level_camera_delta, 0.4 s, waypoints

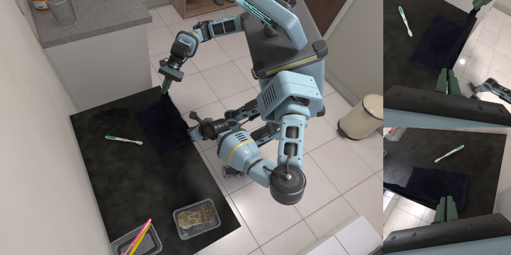R -67 922 765, -34 76 -55, -85 0 52, 4. L 66 926 548, -42 80 43, 72 0 70, 5. Camera 1796, 6 85 52, 100 -7 0

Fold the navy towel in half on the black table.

R547487436497494502496 L528487426500489499501
